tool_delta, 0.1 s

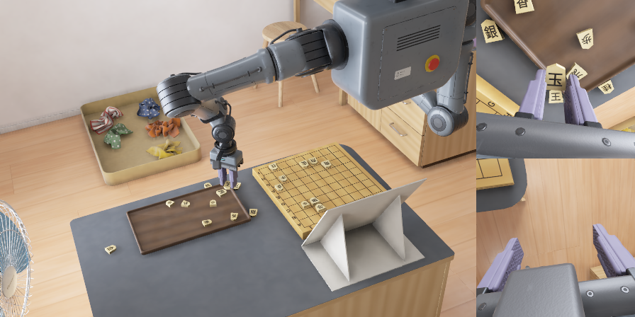R 342 1111 1888, -30 95 13, -41 -25 88, 94. L -113 1229 1549, -1 100 0, -88 0 47, 27. Base. Camera 1305, -4 59 81, 100 7 0

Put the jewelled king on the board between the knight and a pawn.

R500500500 L445466499501500470494 B500500500
